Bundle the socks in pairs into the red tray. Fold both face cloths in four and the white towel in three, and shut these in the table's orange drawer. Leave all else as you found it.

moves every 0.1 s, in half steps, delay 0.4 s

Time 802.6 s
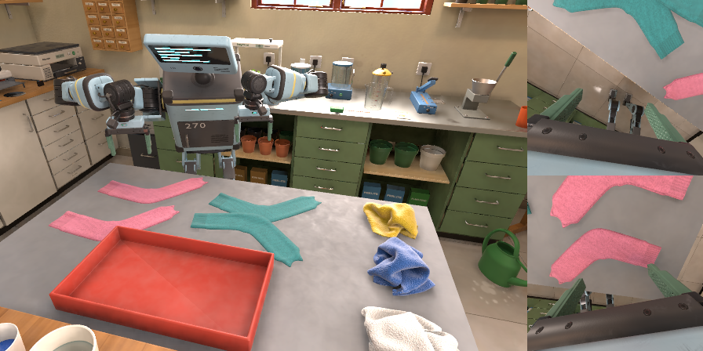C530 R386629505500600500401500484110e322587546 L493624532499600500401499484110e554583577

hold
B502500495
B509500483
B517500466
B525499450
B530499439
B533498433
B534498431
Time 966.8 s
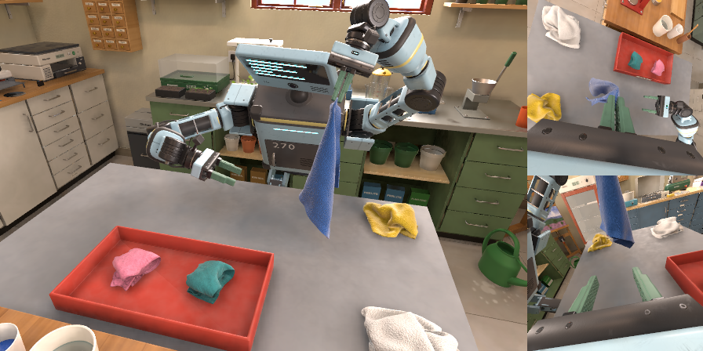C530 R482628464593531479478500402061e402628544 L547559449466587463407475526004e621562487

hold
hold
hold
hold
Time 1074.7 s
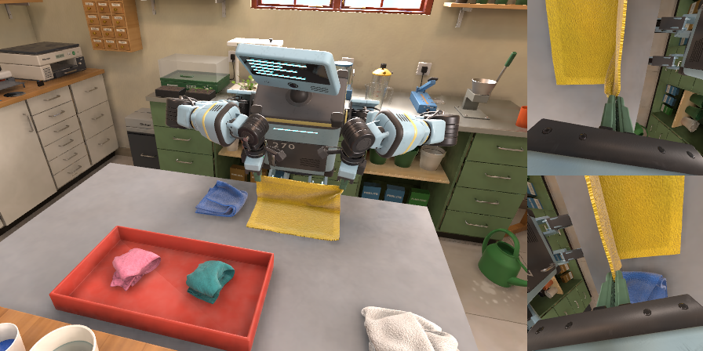C530 R498640481508593535479535409003e434593509 L566635465502594534533467588003e633590477

R492530469508500498500 L494534467507498497500
R493532473508500498500e522516486 L492536471507500497500
R495532474506500499500 L492538471508500498500
R495536476506500499500 L495542473508500498500
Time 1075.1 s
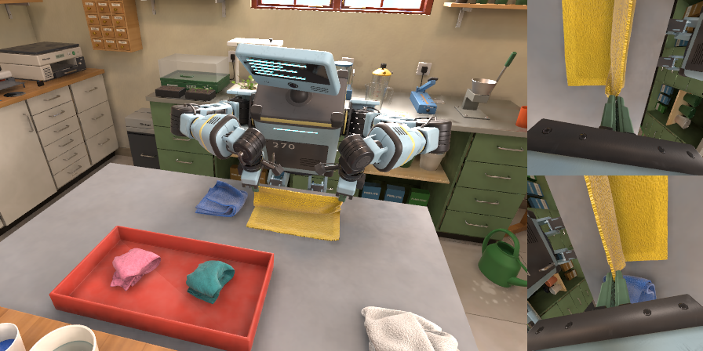C530 R496645474509591541480542411003e437597506 L564640458504592540530461587003e628593474

R496540478506500499500 L495546476508500498500
R496540478506500499500 L496546478506500499500
R496540480506500499500 L496546478506500499500
R497536484506500499500 L496542480506500499500
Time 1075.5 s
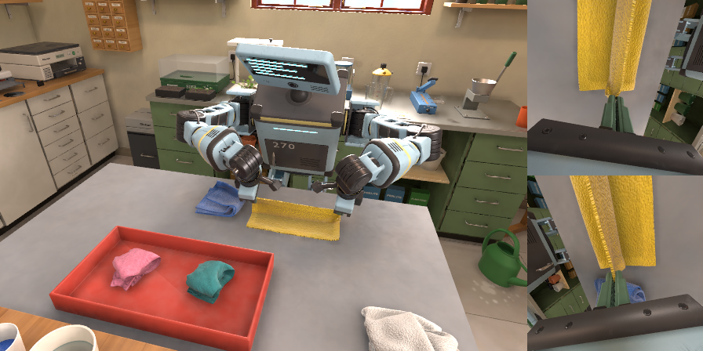C530 R495652468510588546481547414003e442601503 L562648451506589545529455584003e621598471

R497530486504500499500 L497536484506500499500
R497518493502500500500 L498522490
R497508496
hold
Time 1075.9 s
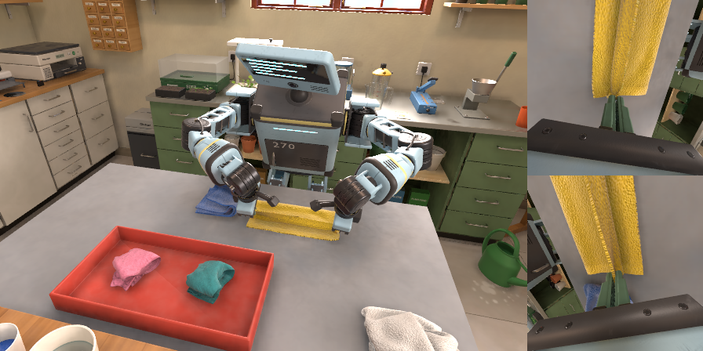C530 R494661463511586550481551416003e446608500 L561658446506586550529450582003e615604469

hold
hold
R500498498500500500510 L498506502498500500510
R500496498500500500518 L498502500498500500518
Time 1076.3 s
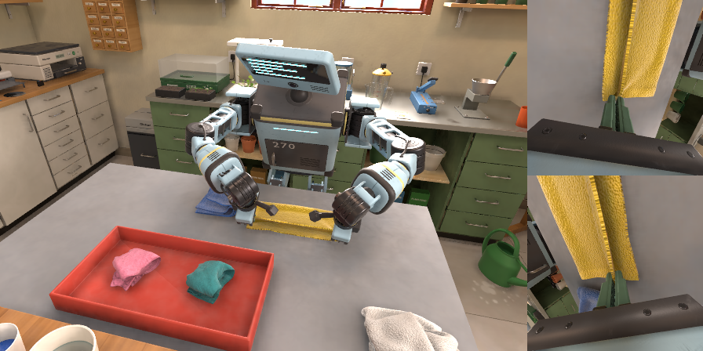C530 R494665461511585551481553417003e449611499 L561662443507585553528448580003e611607468

R500494498 L498498500
R500490498500500500506 L500488498500500500510
R499482494498502502500 L501480496498502500500
R500472490494504503505 L505474493496504503505
R500460488489510506500e494464503 L508466488495508505500
